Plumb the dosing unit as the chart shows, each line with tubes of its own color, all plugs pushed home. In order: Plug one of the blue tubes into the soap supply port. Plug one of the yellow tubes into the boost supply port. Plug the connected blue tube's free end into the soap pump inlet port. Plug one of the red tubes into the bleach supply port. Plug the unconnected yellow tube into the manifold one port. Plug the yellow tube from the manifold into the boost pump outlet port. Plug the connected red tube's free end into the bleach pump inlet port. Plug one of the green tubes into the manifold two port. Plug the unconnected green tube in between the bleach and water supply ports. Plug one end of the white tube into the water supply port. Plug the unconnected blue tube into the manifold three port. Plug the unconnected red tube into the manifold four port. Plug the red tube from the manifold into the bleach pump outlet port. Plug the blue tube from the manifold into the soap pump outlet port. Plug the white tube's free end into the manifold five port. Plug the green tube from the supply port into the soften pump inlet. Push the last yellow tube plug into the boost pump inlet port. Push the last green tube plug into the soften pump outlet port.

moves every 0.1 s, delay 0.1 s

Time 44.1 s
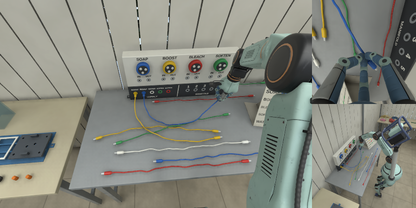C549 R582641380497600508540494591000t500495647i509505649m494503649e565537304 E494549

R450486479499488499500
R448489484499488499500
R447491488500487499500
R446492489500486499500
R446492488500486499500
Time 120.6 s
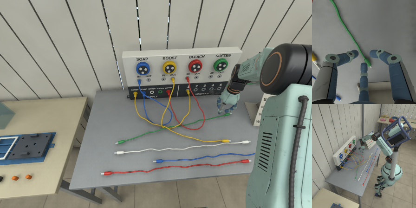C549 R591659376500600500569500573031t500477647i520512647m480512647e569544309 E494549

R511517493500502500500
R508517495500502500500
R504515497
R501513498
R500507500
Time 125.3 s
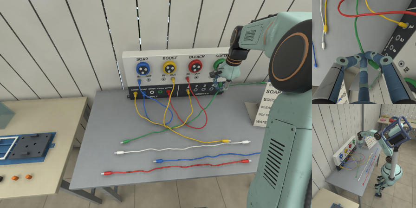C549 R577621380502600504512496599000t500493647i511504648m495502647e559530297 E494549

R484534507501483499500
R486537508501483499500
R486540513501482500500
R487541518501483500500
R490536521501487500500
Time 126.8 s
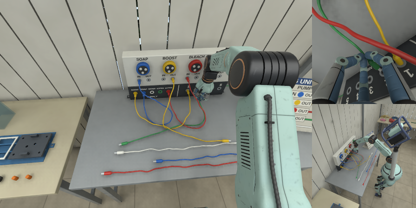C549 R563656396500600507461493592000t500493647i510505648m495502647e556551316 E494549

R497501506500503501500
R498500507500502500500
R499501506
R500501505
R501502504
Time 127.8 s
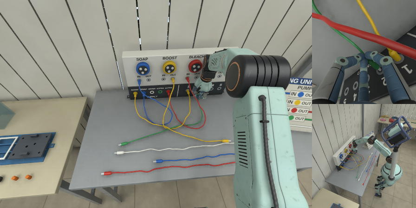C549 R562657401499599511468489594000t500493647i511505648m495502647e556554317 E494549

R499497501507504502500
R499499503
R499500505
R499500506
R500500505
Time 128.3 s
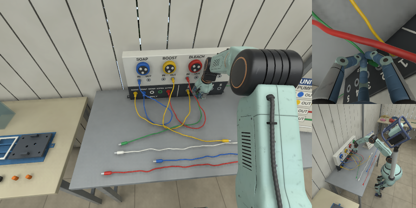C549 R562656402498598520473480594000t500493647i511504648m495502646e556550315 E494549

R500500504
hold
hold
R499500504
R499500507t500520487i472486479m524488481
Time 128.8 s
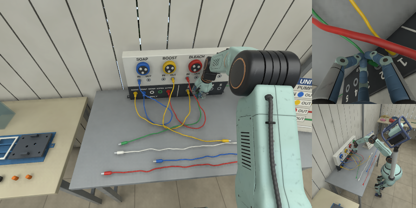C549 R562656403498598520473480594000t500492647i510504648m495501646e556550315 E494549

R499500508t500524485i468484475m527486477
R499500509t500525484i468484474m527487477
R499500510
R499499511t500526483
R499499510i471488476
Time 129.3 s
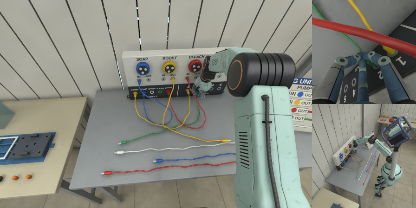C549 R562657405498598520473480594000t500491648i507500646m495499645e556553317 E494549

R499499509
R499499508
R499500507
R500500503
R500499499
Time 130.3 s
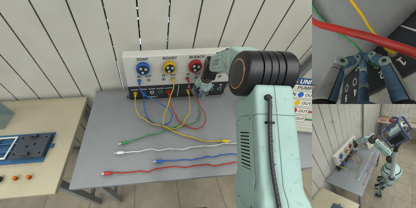C549 R562656404498598521473480594000t500492648i507501646m495500646e556551315 E494549

hold
Rt500525483i472487477
Rt500516489i480492485m518492486
Rt500499496i498502496m500502496
Rt500487499i511509500m487510500
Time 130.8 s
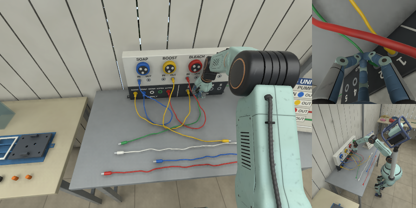C549 R562656403498598521473480594000t500492647i507501646m495501646e556551315 E494549

Rt500484501i512510501m484511502
Rt500484502i513510502m486509503
Rt500489501i506504501m493504501
Rm498501500
Ri499499500
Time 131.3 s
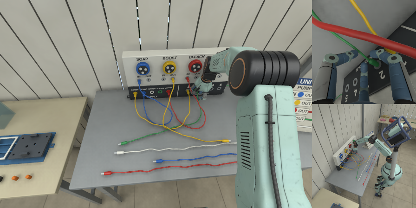C549 R562656403498598521473480594031t500476646i520512646m481511646e556551315 E494549

hold
Rt500501500
Rt500502500
Rt500503500
R500499499t500504500
R500491495t500504500
R501482490
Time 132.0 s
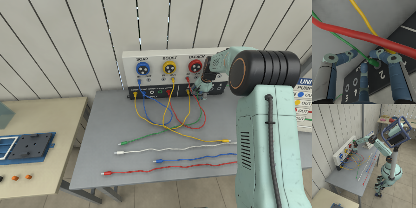C549 R562656403498598520473480594032t500475647i520511647m480512646e556551315 E494549

R503472484500499500500
R505466482499496499500
R505468484498490499500
R505474489497485499500
R505477492497482499500
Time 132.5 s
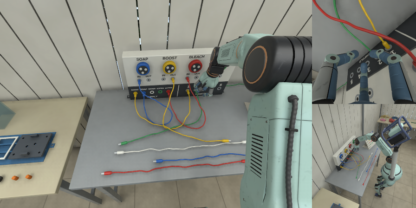C549 R564641395497598519463481591030t500477647i520511647m480512646e557539307 E494549

R503479493497481499500
R501481494497482498500
R499481495498482498500
R498483496498482498500
R498483496498482498500
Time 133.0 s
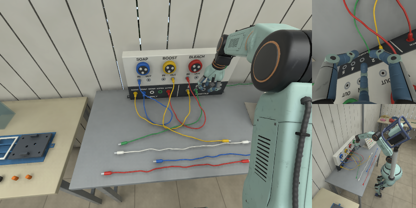C549 R564629392494599514434486574030t500477647i520511647m480512646e557536303 E494549

R497484496498482498500
R497484495498482497500
R497484496498482497500
R496485496498482498500
R495485496498482498500
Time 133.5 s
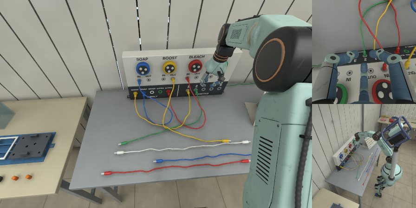C549 R563621390494599509414491550030t500477647i520511647m480512646e556534301 E494549

R495484496499482497500
R495484496499482497500
R495484495499482497500
R495483495499483497500
R494482495500483497500
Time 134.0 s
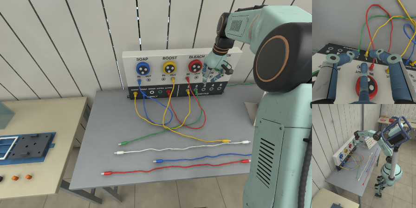C549 R561613387497600505402496518030t500477647i520511647m480512646e555532299 E494549

R494481494500482497500
R493480494500482497500
R492476493500482497500
R492475493500484498500
R495484495500490499500
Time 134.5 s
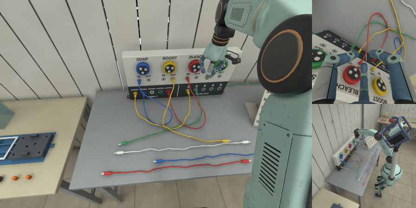C549 R557600383501600505402502482030t500477647i520511647m480512646e552528294 E494549

hold
hold
hold
hold
B500498500
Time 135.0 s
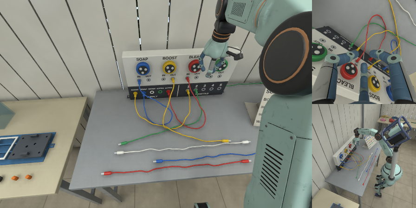C549 R556598383501600506403502476030t500477647i520511647m480512646e552527292 E494549

B500495500
R501500500 B501490500
B502486500
B502483500
B502479500
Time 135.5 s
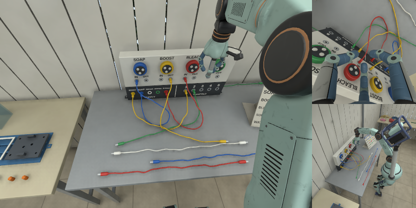C549 R556598383501600506403502476030t500477647i520511647m480512646e552526292 E494549

B503476500
B503473499
B504470499
B504467500
B504465500
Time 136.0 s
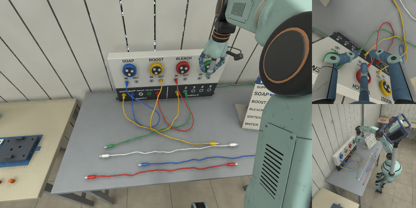C549 R556598383501600506403502476030t500477647i520511647m480512646e552526292 E494549

B504464500
B504463499
B504463499
B505462499
B505461500
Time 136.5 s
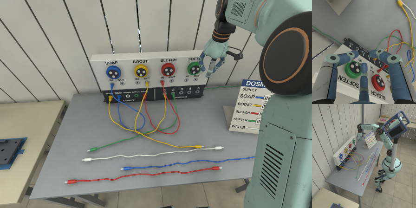C549 R556598383501600506403502476030t500477647i520511647m480512646e550526292 E494549

B505463500
B504464500
B504464499
B504466499
B504469500
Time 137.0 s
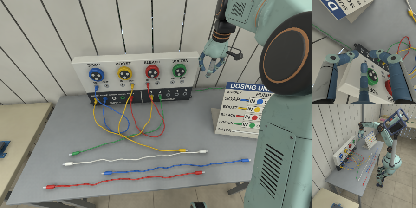C549 R556598383501600506403502476030t500477647i520511647m480512646e550527292 E494549

B503471500
B503474500
B503476500
B503479500
B502484499
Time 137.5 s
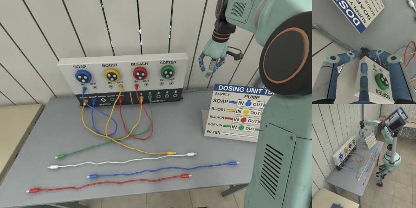C549 R556598383501600506403502476030t500477647i520511647m480512646e550527292 E494549

B501488500
B501491500
hold
hold
hold
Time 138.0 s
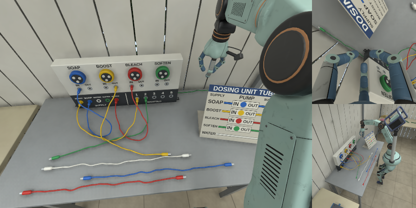C549 R556598383501600506403502476030t500477647i520511647m480512646e551527292 E494549

hold
hold
hold
hold
hold
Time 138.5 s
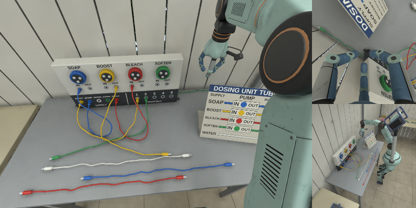C549 R556598383501600506403502476030t500477647i520511647m480512646e552527292 E494549

R500507508
R500515518500499500500
R499524528501497500500
R498529534502495499500
R496531538503493499500
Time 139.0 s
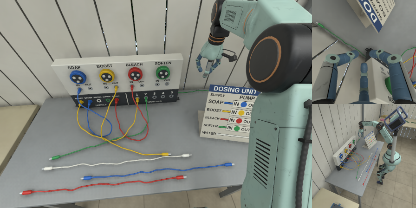C549 R556605391501600506404502473030t500477647i520511647m480512646e552532299 E494549

R494533541503491499500
R491533541504490499500
R487534540504490500500
R487539533504490500500
R490546525505490500500
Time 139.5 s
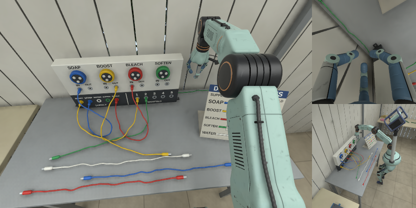C549 R551621411501599510409505459030t500477647i520511647m480512646e551554318 E494549

R493550518505490500500
R495551513504491500500
R497547510503493500500
R499539508503495500500
R499530506502497500500
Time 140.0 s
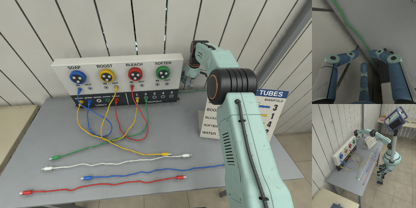C549 R548647420499599516417508445030t500477647i520511647m480512646e550568325 E494549

R499522504501498500500
R500512502
R500504501
hold
hold
R500508503
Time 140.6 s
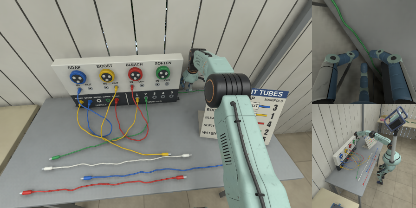C549 R547658422498598518419509442030t500477647i520511647m480512646e550574327 E494549

R501516505
R501518505
R500517503501500500500
R500515501
R500512500
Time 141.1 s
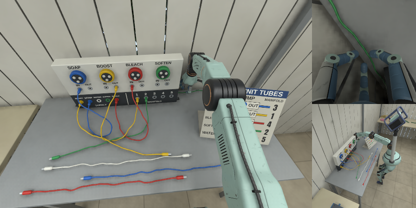C549 R547665424498598518419509442030t500477647i520511647m480512646e550580329 E494549

hold
R500502500
hold
R500500500
Rt500505500i496498500m504498500
R500501500
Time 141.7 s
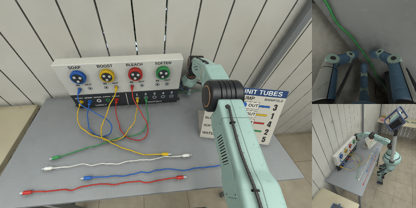C549 R548668424498598519419509442030t500478647i520511646m480512646e550582329 E494549

R500503500t500505500i496498500m504498500
R501503500t500505500i496497500m504498500
R501504500t500505500i496498500m504498500
Rt500505500i497498500m504497500
R499502501t500505500i497498501m504497500
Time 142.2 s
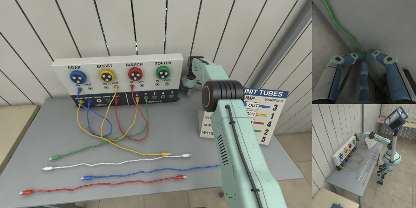C549 R548669424498598518419509442013t500486647i512507645m486509646e550582329 E494549

R498502501t500505500m504497500
Rt500505500i498499501m504498500
R498502500t500505500i497499501m504498500
R498502500t500506500m505497500
R498502500t500503499i497498500m505497499
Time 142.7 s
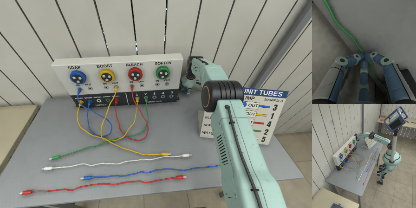C549 R547669425498598519419509442004t500491648i508504646m490506647e550583329 E494549

R498502500t500502498i496498500m507496499
R498501500i495498500m507496499
R499499500i499500499m508496498
R500495500t500504498i495499497m507497496
R500490499t500509496i488495493m513493492
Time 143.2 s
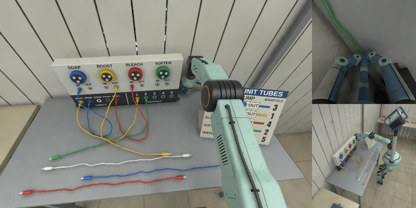C549 R547668424498598518419509442000t500492647i508503648m493504649e549582329 E494549

R500485498t500513493i483491490m516490488
R500483498t500514492i481490488m519489486
R500490498
R500497500
hold
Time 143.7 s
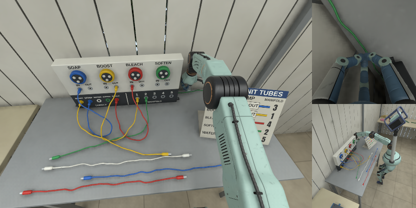C549 R547662423498598519419509442000t500494646i506503647m495504648e549577328 E494549

hold
Rt500510495i486492491m515491490
Rt500504496i492496494m508495493
Rt500493499i503503498m496502497
Rt500486500i511508500m488507499
Rt500486501i511508501m488507500
Rt500491501
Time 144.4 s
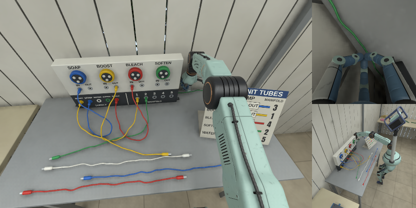C549 R547662424498598518419509442007t500487645i509506645m491506645e549577328 E494549

hold
Ri502500500
Rt500501500i500499500
R501504501499500499500m500499500
R502508502498500499500
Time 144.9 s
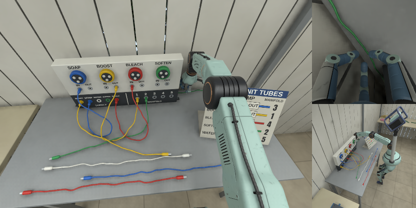C549 R547662424498598518419509442026t500479646i518511647m482511646e549577328 E494549

R502512503498500500500
R501513502498500500500
R500511501498500500500
R500509500
hold
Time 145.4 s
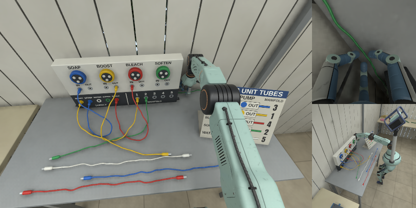C549 R547668424499599515419508442025t500479646i518510647m482510646e550587330 E494549

R500502500
hold
Ri501501500
R500502500i502501500
R501502498499500500500
R501501495498500499500i502501501
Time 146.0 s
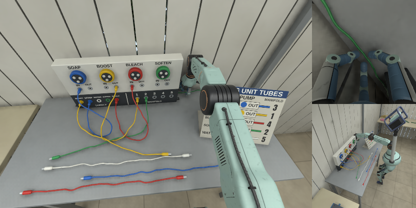C549 R547668424499599515419508442024t500479646i517510646m482510646e550588330 E494549

R501501491496500499500
R501501489495500500500i503501502
R501501488495500500500
R501501487494500499500i504502502
R501501486494500499500i504502502
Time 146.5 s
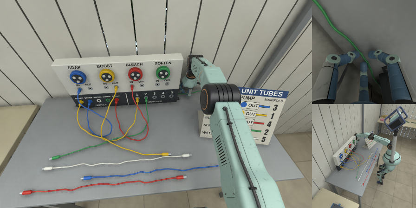C549 R548669420499600509419505441024t500479646i516509646m482510646e550586330 E494549

R501502487494500500500
R501502492496500500500
hold
R500501499
Rt500500501m501501500
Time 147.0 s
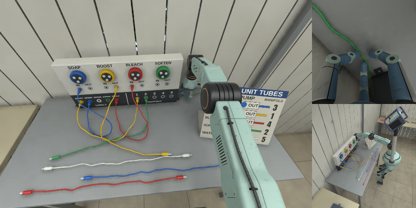C549 R549669414500600500419500441026t500480646i518510647m482510646e550585330 E494549

Rt500504500i496498500m504498500
R500502500t500505500i495497500
R500503500t500506500i494497500m505498500
Rt500501499i494497499m505497499
R500504499t500500499i494497499m501499499
R500504499i495497499
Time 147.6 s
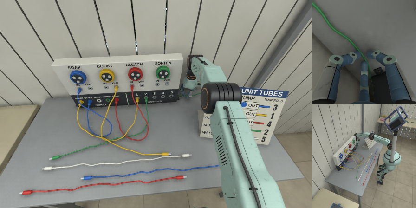C549 R549669415500600500419501441019t500483647i514508647m483510647e550585330 E494549

Ri496498500
R499503500i496498500
hold
R498503500i497498501m499501501
Ri497498501
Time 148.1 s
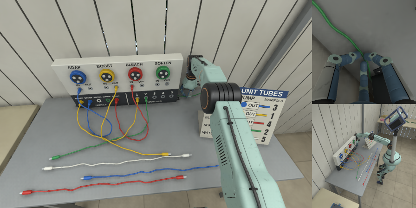C549 R548669414500600500419500441013t500482646i506504646m484508646e550585330 E494549

R498503500i496498500
R498503501i495498500
R498502501t500503499i496498498m504499499
R499499501t500508496i490495493m511496495
R499495500t500513494i484492488m517492491
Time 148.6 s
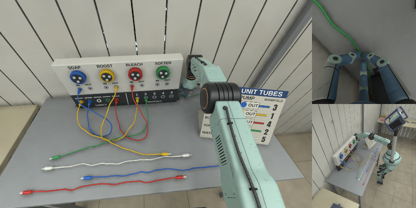C549 R548669414500600500419500441011t500482646i504501647m484508646e549585330 E494549

R500490499t500512494i484492488m517492491
R500485498t500509496
R500483498i487494491m512494493
R500489499
hold
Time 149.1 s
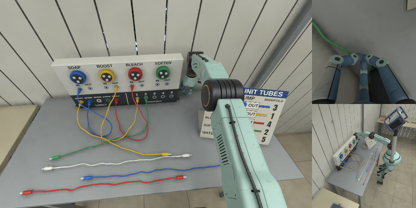C549 R548663413500600500419500441000t500489644i500499644m490505644e549580329 E494549

Rt500499503i504503503m496503503
hold
Rt500497502i508505502m497502502
R500500502501497500500t500491500i518509500m493504500
R499501506503493500500m494503500
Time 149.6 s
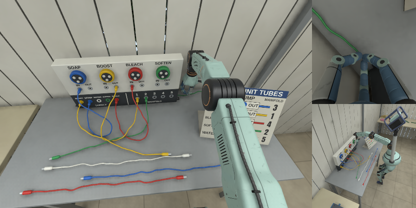C549 R548662413500600500419500441006t500487647i503502647m487508647e549580329 E494549

R499501509504491500500
R499501510504490500500
R499501510504490500500
R499500510505490500500
R499500507503493500500
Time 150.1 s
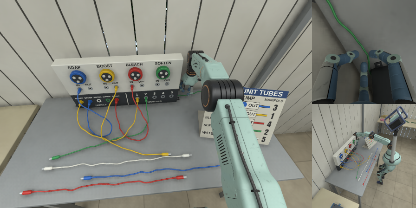C549 R547663418500600506430504429027t500478646i519511646m481511647e549582329 E494549

R500500503501497500500
hold
hold
R501505496499506500500
R501510494498511501500
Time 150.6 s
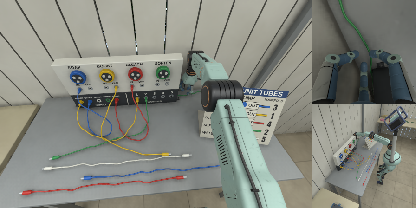C549 R547663420499600509435506425028t500478646i519511646m481511647e549582329 E494549

R501512496498508501500
R500511498
R500508499
R500506499500501500500
R502504495497507500500
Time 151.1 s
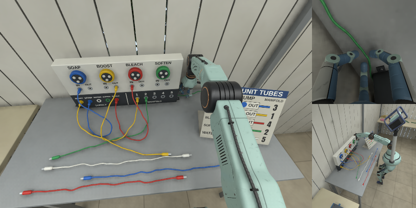C549 R547668418499600507427504432028t500478646i519511646m481511647e549584329 E494549

R504502489495513500500
R505502485495517500500i500501501
R504501484497518500500
R503501483499518500500m500501500
R503501483499517500500i501501501
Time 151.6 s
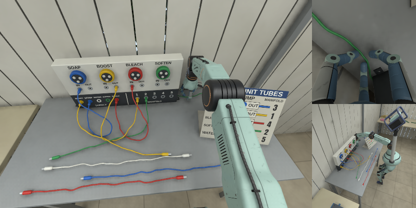C549 R549669413500600501414500448027t500478646i518510646m481510646e550580329 E494549

R502501483499518500500
R501501483500518500500i502501501
R499502482500518500500t500499501i503501501
R498502482500518500500
R496502482499519500500i504502502
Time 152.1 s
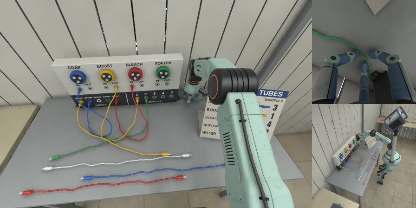C549 R550669404500600501402501479026t500478646i517510646m481511646e550567324 E494549

R493502481499518501500
R487502479500514501500
R481502474500511500500i504502502
R477502469499506500500
R475502465i505503502
